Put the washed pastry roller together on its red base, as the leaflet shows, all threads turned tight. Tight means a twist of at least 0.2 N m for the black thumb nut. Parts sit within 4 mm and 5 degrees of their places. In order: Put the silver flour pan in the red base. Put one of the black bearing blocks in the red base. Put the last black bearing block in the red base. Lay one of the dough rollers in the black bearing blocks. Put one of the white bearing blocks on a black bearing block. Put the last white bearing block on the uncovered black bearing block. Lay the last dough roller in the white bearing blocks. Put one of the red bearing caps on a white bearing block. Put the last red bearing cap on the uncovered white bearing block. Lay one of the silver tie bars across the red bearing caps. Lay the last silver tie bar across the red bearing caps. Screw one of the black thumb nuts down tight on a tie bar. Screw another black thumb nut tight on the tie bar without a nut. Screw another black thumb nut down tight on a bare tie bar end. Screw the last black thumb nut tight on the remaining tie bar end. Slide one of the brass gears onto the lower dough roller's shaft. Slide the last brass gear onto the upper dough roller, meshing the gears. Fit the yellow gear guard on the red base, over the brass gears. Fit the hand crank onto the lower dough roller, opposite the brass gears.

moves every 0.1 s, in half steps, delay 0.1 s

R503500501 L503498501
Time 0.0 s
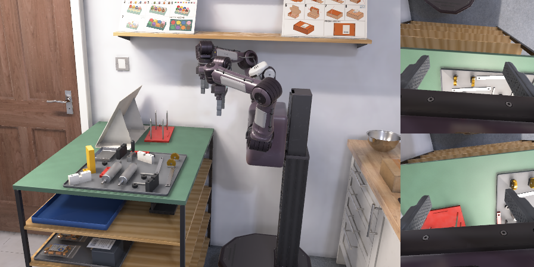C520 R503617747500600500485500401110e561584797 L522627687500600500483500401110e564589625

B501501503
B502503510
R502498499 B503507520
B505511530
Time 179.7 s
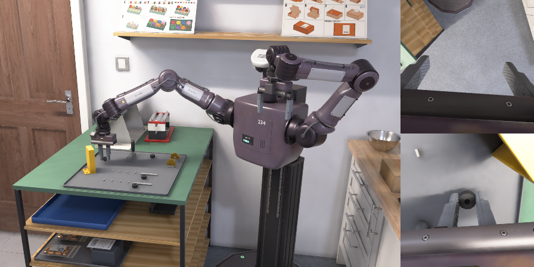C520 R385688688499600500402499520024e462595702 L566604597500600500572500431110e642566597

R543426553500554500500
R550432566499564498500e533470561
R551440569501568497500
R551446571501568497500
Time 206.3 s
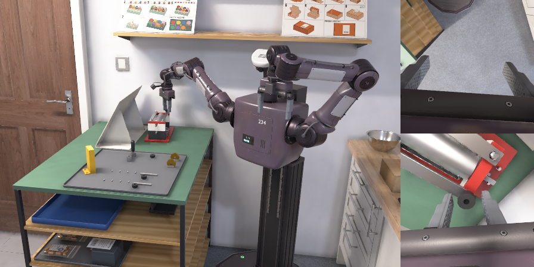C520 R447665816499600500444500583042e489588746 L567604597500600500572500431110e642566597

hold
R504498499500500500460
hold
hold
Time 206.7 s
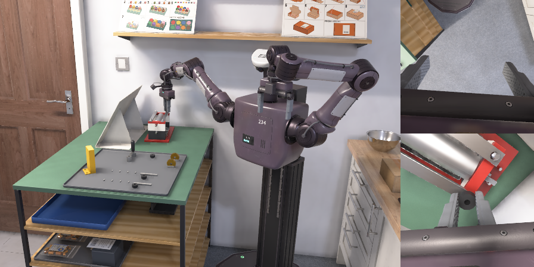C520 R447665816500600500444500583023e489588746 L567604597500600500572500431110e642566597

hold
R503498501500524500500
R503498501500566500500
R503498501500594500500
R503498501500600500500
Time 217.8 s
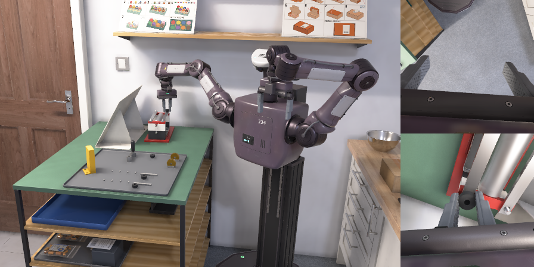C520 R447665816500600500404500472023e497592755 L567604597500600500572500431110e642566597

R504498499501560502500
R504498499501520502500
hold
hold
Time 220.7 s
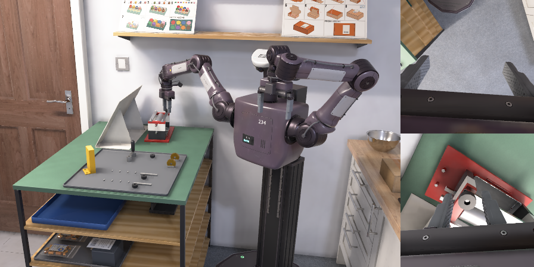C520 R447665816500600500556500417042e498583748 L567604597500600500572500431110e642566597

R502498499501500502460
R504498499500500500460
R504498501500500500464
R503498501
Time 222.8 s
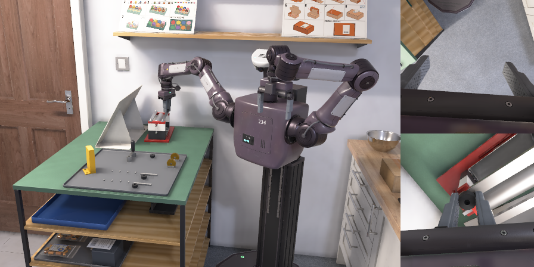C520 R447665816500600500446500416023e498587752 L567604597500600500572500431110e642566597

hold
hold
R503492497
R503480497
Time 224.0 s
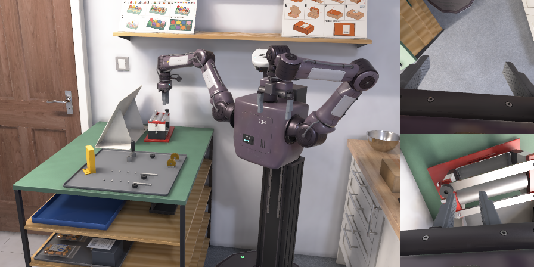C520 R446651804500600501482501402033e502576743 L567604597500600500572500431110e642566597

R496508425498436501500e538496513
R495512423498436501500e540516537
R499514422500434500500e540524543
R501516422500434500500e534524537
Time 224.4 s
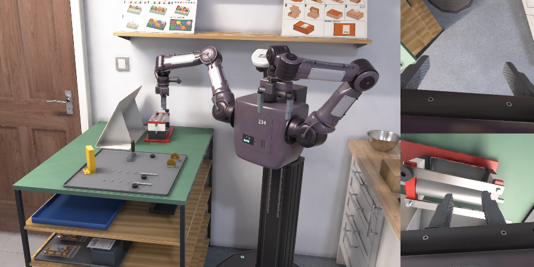C520 R445654787499600500531500405041e511574745 L567604597500600500572500431110e642566597

R500516418499434498500e525522530
R497518417499436498500e516518522
R497522415500436500500e511514515
R497524415498436501500e506508506
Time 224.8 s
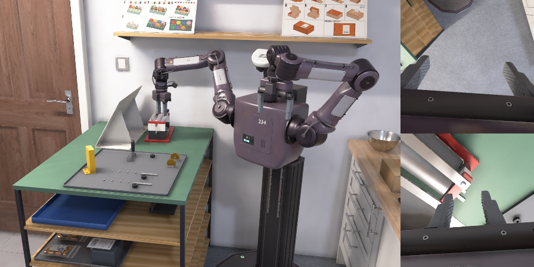C520 R444658768500600501574501432041e517578752 L567604597500600500572500431110e642566597

R498522412498436501500e500502500
R499522410500434500500e494500500
R499522410500436500500e487500498
R498522406497436499500
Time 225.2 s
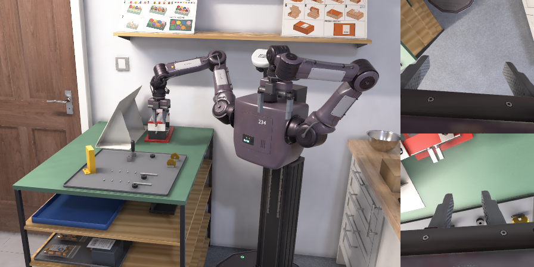C520 R443663748500600501597500477041e518579753 L567604597500600500572500431110e642566597

R499524403497436499500e472512505
R498524401498436501500e464522512
R498522399498436501500e457518504
R498520399500436500500
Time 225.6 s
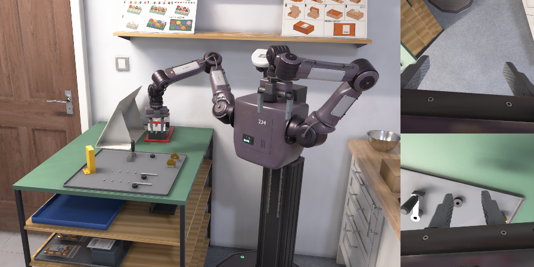C520 R442669726500600500596500527041e512582753 L566604597500600500572500431110e641566597

R498520399500438500500
R498522399498440501500
R498522399498440501500
R498520399500442500500
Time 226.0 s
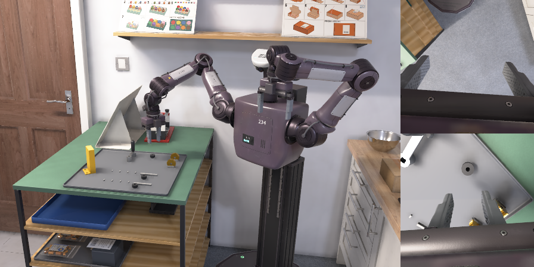C520 R441674704500600500573500568041e500583750 L567604597500600500572500431110e642566597

R498518399500444500500
R498518399498444501500e441498444
R495516398498444501500e445492432
R495514398498446501500e450488422
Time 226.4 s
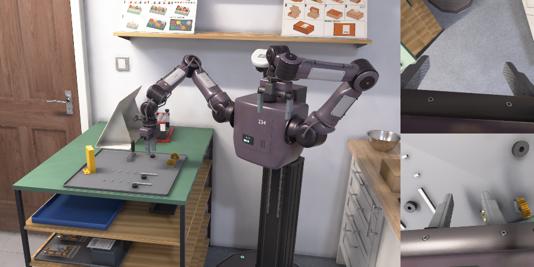C520 R440679681500600501536499593041e485584739 L566604597500600500572500431110e642566597

R494514401498452501500
R494512407498456501500
R493508418498462501500e468502431
R492504433498472501500e468514450
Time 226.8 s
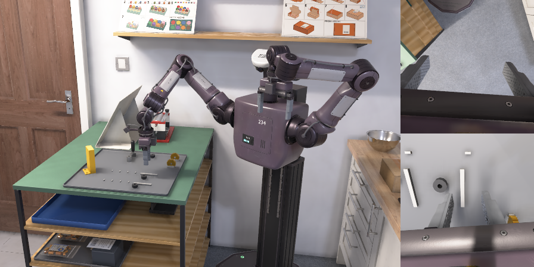C520 R439682659500600501500499600041e476581721 L567604597500600500572500431110e642566597

R493502454498484501500e475516464
R495500472e484512478
R497498486498498501500e492508488
Re496504493
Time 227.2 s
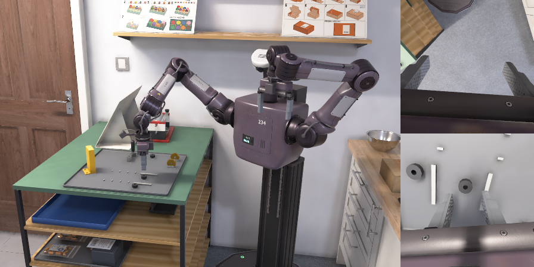C520 R437683650500600500489500599041e470584712 L567605597500600500572500431110e642566597

hold
R503498501
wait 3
R501498502
hold
R501498502
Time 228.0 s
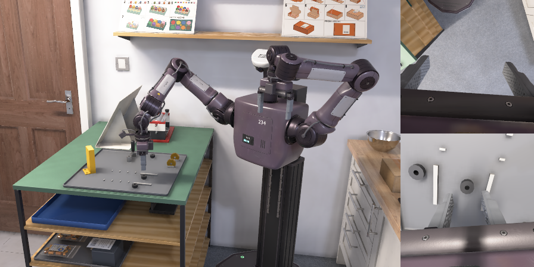C520 R437683650500600500489500599041e470584712 L567604597500600500572500431110e642566597

hold
hold
R503504501
R504514501
R504530501
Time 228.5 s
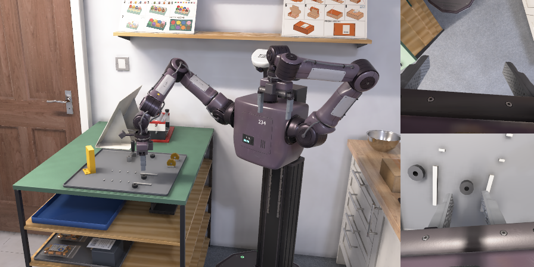C520 R437684650500600500489500599041e470584712 L567604597500600500572500431110e642566597

R502540499
R502540499
R502532499
R503522501
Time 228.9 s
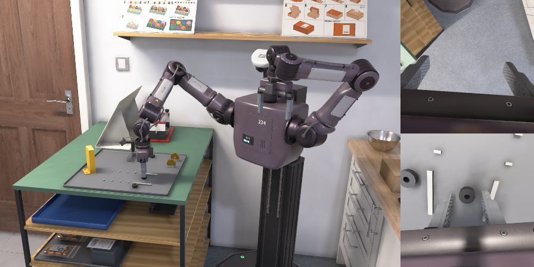C520 R437692649500600500489500599041e467587711 L567604597500600500572500431110e642566597

R503512501501500502460
R503508501
R503504501
hold
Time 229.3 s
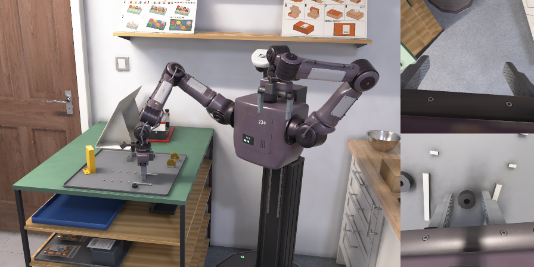C520 R437695650500600500489500599041e466589710 L567604597500600500572500431110e642566597

hold
hold
hold
R502498499
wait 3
R503486501
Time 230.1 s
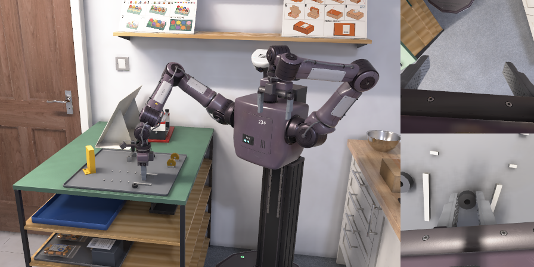C520 R437696650500600500489500599025e466589710 L567604597500600500572500431110e642566597

R501474504
R503464514
R503456528
R502454556
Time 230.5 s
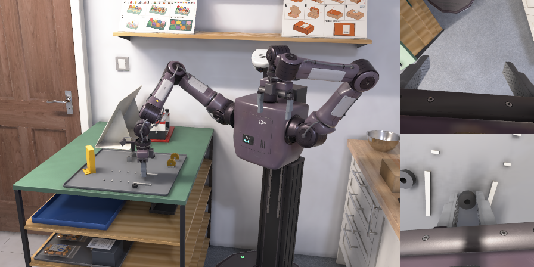C520 R437691651500600500489500599025e468587712 L567605597500600500572500431110e642566597

R503458579
R504466581
R503474577502504499500
R502478582502512499500
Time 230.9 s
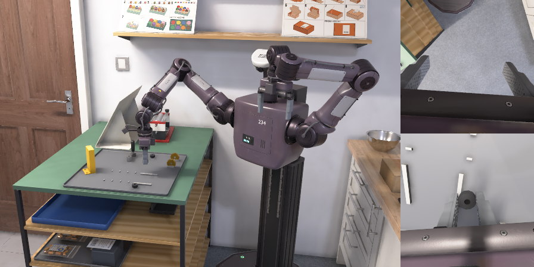C520 R437682666499600499489501599025e474586727 L567604597500600500572500431110e642566597

R501476590502518499500e544496557
R504476600502522499500e555486551
R504476606502528499500e559490550
R504478606500530500500e560494545
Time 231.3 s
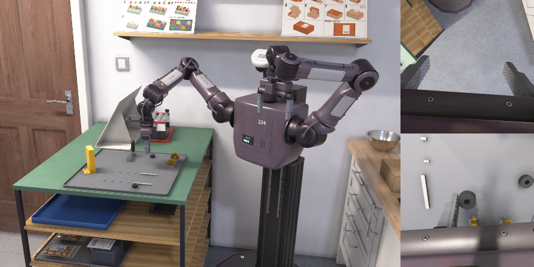C520 R437677685500600500502500600025e484586741 L566604597500600500572500431110e642566597

R502478607500530500500
R502478607502530499500
R502478605502532499500
R502478605503534501500
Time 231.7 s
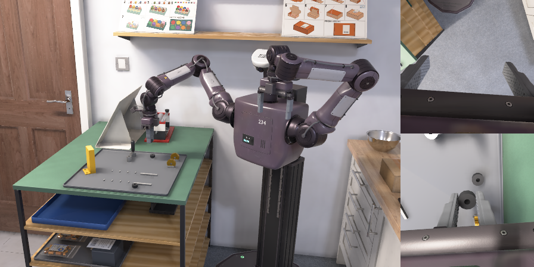C520 R437673709500600499525501597025e498585750 L567604597500600500572500431110e642566597

R504478604503534501500
R502478607500534500500
R502478607500534500500
R502476605502536499500
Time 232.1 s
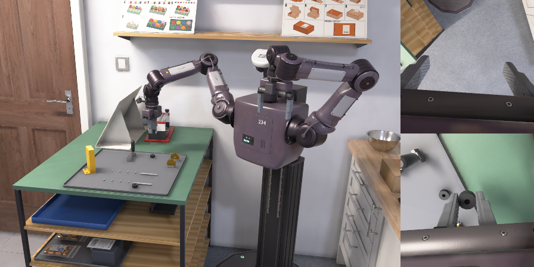C520 R437668733500600499549500587025e508583753 L567604597500600500572500431110e642566597

R501476603502536499500
R501476603500534500500
R502476605501534502500
R500478606503534501500
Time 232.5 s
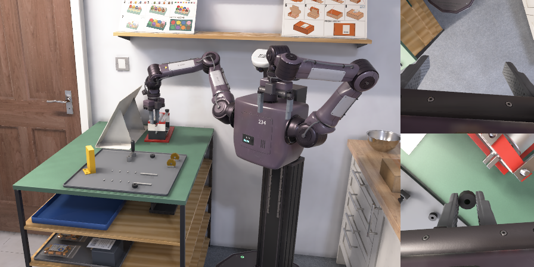C520 R436663756500600499571500570025e511581753 L567604597500600500572500431110e642566597

R500478606502532499500e472488480
R500480601502530499500e463490477
R499482597503526501500
R498486587501520502500
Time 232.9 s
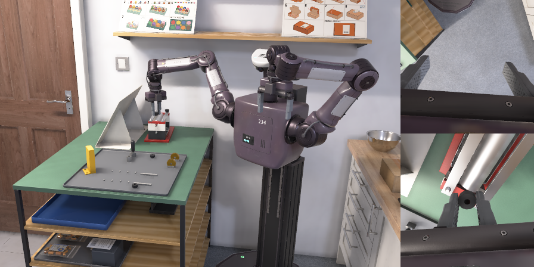C520 R436659780501600500586500550025e505580749 L567604597500600500572500431110e642566597

R499490578500512500500
R498496581500506500500
R497500585
R496504577
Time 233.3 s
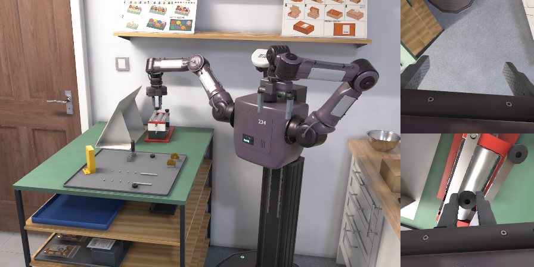C520 R435657799500600499591500541025e493585747 L567604597500600500572500431110e642566597

R495508561503500501500
R497510541
R501506523
R503502509
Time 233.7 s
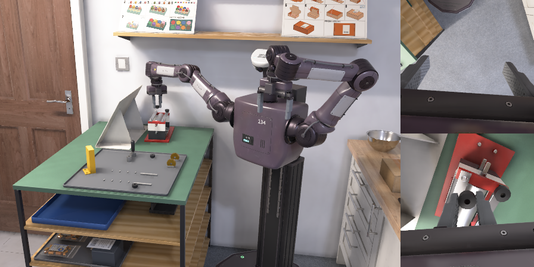C520 R433659813500600500591500541025e483596748 L566604597500600500572500431110e642566597

hold
hold
hold
hold
hold
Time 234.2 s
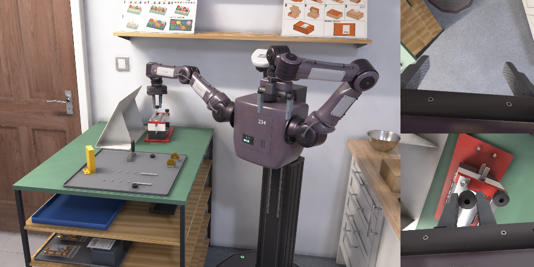C520 R433659814500600500591500541025e483597748 L567604597500600500572500431110e642566597

hold
R504498499
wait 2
R496502508
R488506515
R490512514
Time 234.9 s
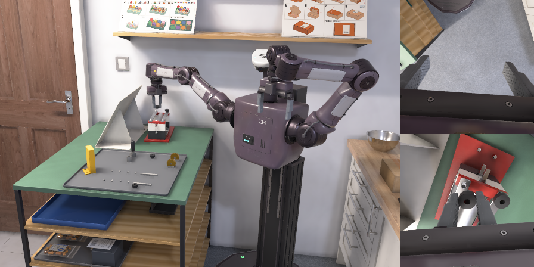C520 R432660815500600500591500540025e482598748 L567604597500600500572500431110e642566597

R492516509
R497516505
R503512501
R504506499
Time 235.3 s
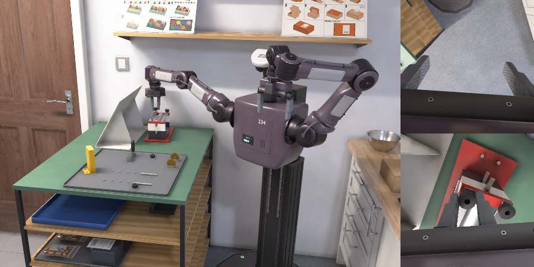C520 R430664817500600500591500540025e480603749 L567604597500600500572500431110e642566597

hold
hold
hold
R502502499500544500500
R502502499500588500500
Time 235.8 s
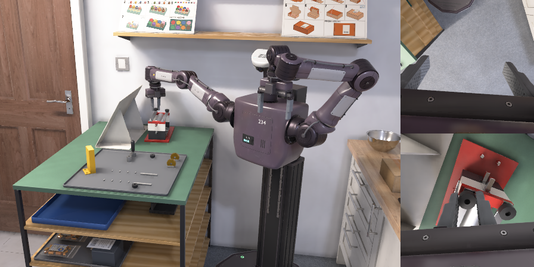C520 R430664817500600500593500536025e480603749 L567604597500600500572500431110e642566597

R502502499500602500500
R503502501500604500500
R503502501500604500500
R503502501500604500500
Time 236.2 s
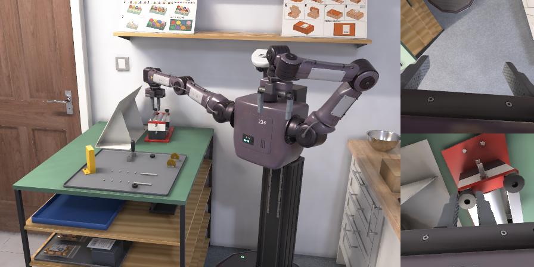C520 R430664817500600500592500460025e477611749 L567604597500600500572500431110e642566597

R502502499500606500500e496516501
R502502499500606500500e500500500
R502502499500604500500
R504502499500604500500e500502500
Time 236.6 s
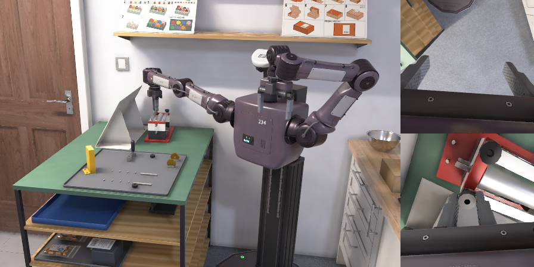C520 R430664817500600500526500403025e475614749 L567604597500600500572500431110e642566597

R504502499500606500500e503494501
R504502499500604500500
R504502499500604500500e501502502
R504502499500604500500
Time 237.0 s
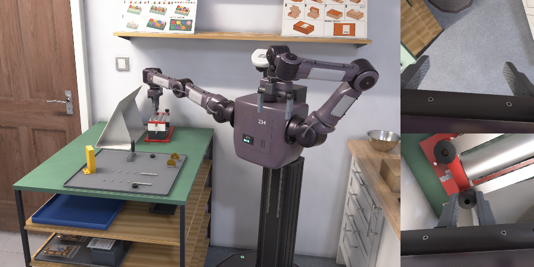C520 R430664817500600500448500415025e476613749 L567604597500600500572500431110e642566597

R502502499500604500500e501502502
R502502499500596500500
R502502499500558500500
R502502499500520500500
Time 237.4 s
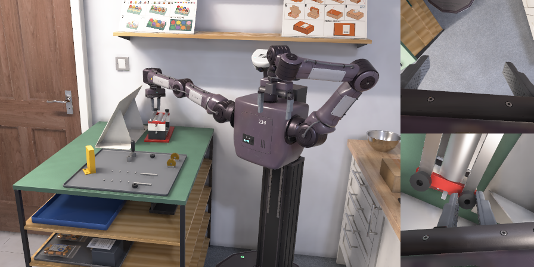C520 R430664817500600500408500461025e476614749 L567604597500600500572500431110e642566597

hold
hold
R502502499500498500517
hold
hold
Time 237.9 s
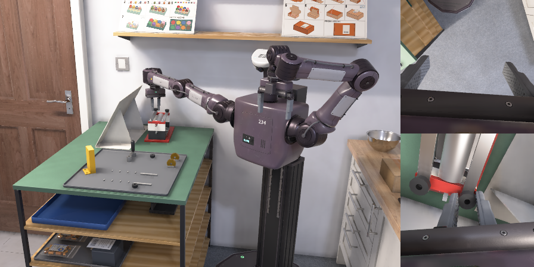C520 R430664817500600500406500465025e475615749 L567604597500600500572500431110e642566597

hold
R504496501
hold
hold
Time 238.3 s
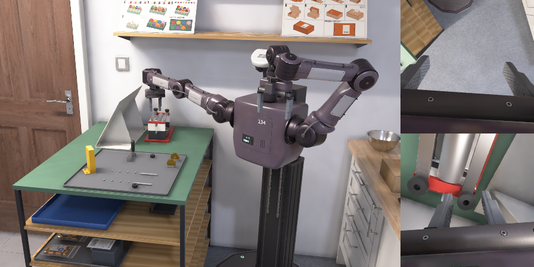C520 R430665817500600500407500464042e475615749 L566604597500600500572500431110e642566597

R504498499
R504500499500478500500
R504500499500436500500
R502498499500408500500
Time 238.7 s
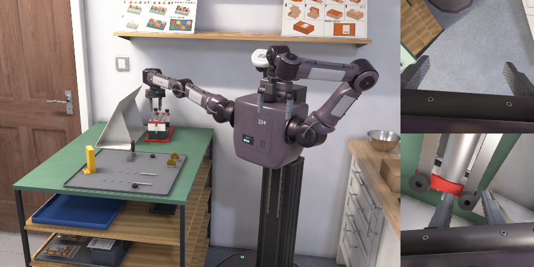C520 R430665817500600500412500452042e476614749 L566604597500600500572500431110e642566597

R504496499500398500500
R504496499500398500500
R504498499500398500500
R504498501500400500500
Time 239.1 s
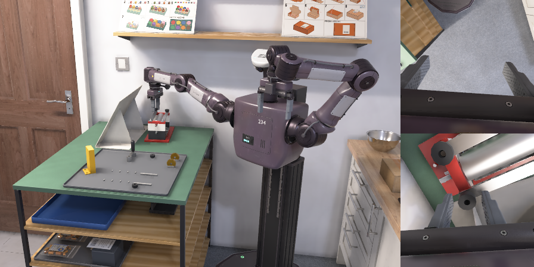C520 R430665817500600500472500404042e478607749 L567604597500600500572500431110e642566597

R503498501501400502500
R502498499501398502500
R504498499500398500500
R504498501500400500500
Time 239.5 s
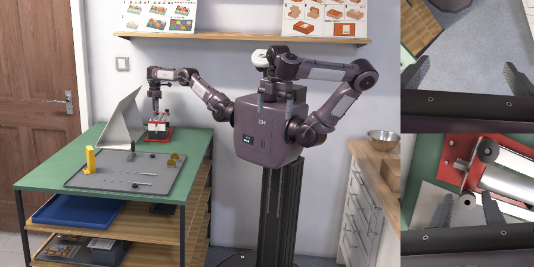C520 R430665817500600500548500412042e482600749 L567604597500600500572500431110e642566597

R504498501500400500500
R502496499500400500500
R502498499501400502500
R504498501501400502500
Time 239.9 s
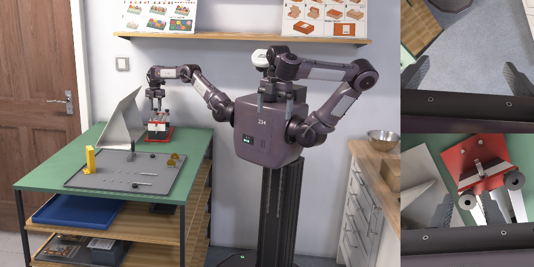C520 R430665817501600500596499472042e485595749 L567604597500600500572500431110e642566597

R504498501500400500500
R503498501500424500500
R502498499498464501500
hold
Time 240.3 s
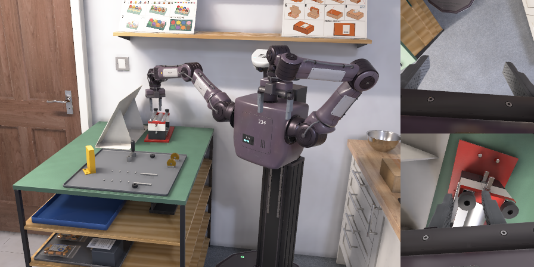C520 R430665817501600500594500535042e486593748 L567604597500600500572500431110e642566597

hold
R504500499501502502460
R504498499501502502460
R504498501500500500460
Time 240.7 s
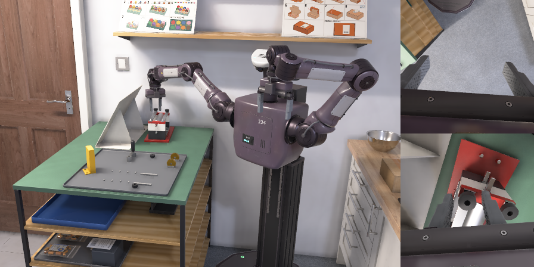C520 R430665817500600500594500535042e487592748 L567604597500600500572500431110e642566597

R503498501
R502498499500500500467
hold
R503498501500524500500
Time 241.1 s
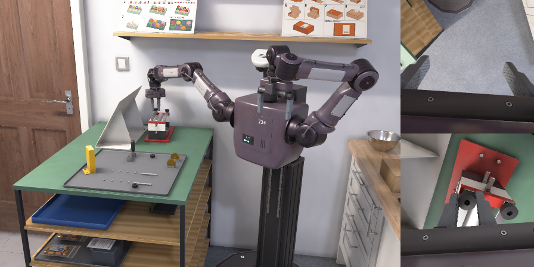C520 R430665817500600500593500536025e487592748 L567604597500600500572500431110e642566597

R503498501500566500500
R503498501500594500500
R502498499500602500500
R502498499500602500500
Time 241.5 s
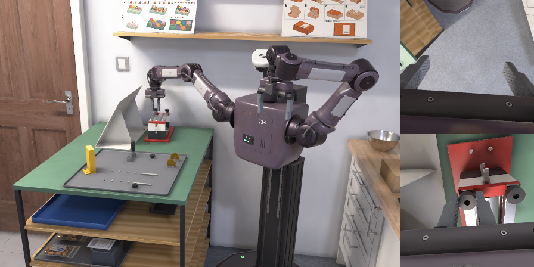C520 R430665817500600500599500483025e486594749 L567604597500600500572500431110e642566597

R502498499500600500500
R503498501500600500500
R503498501500602500500
R502498499500602500500
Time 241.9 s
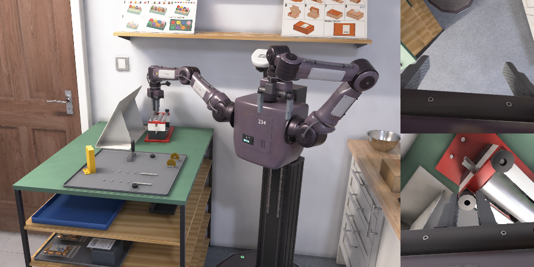C520 R430665817500600500558500419025e484598749 L567604597500600500572500431110e642566597

R502498499500602500500
R502498499500602500500
R502498499500600500500
R504498499500600500500
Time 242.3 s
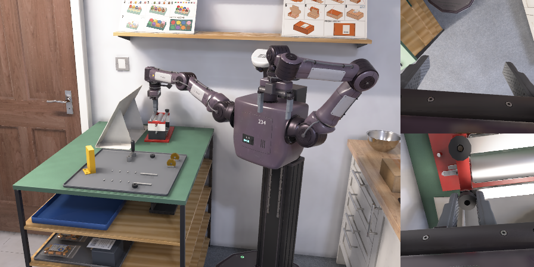C520 R430665817500600500483500401025e479605749 L567604597500600500572500431110e642566597

R504498499500602500500
R502498499500602500500
R502498499500600500500
R502498499500578500500e499510503
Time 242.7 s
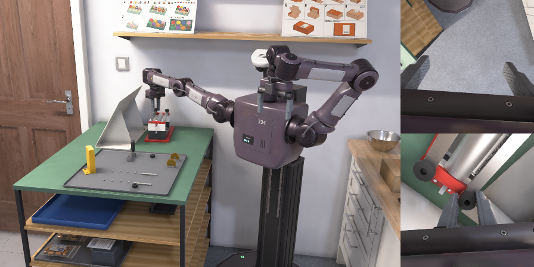C520 R430665817500600500418500442025e476613749 L567604597500600500572500431110e642566597

R502498499500536500500
hold
hold
R502498499500498500517
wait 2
